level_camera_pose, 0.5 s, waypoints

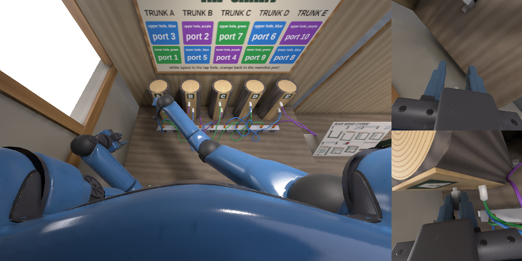R -238 665 540, -43 73 53, 87 50 0, 14. L -380 615 277, -1 87 49, 53 43 -74, 36. Base. Head 0 62. Camera 1738, 0 88 47, 100 0 0
R440666385457573553587550500014 L405654319499587549553543426036 B500500500 E500500

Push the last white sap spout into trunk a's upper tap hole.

R441668386458573554587550500000 L405654320499587549553542426036
